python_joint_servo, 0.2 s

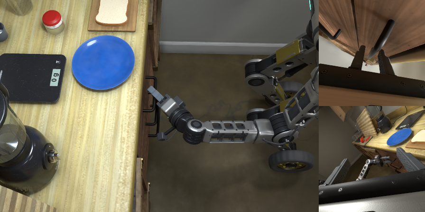R joints 32 32 11 130 -88 74 14, 406 -151 351, 48 88 -7, 79 -46 -41, 110. L joints 16 13 7 87 78 -62 37, 565 183 42, 65 -73 -21, 31 0 95, 31. Torso joints 317. Camera 453 784 1241, 7 -42 -91, -100 -6 -5
right.servo_j([0.562, 0.558, 0.195, 2.261, -1.534, 1.300, 0.243])
right.gripper.move(0.110)
left.servo_j([0.281, 0.228, 0.127, 1.520, 1.361, -1.079, 0.653])
left.gripper.move(0.031)
torso.move(0.317)

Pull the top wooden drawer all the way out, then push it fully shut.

right.servo_j([0.561, 0.558, 0.197, 2.261, -1.533, 1.300, 0.243])
left.servo_j([0.280, 0.228, 0.125, 1.528, 1.357, -1.078, 0.660])
left.gripper.move(0.000)
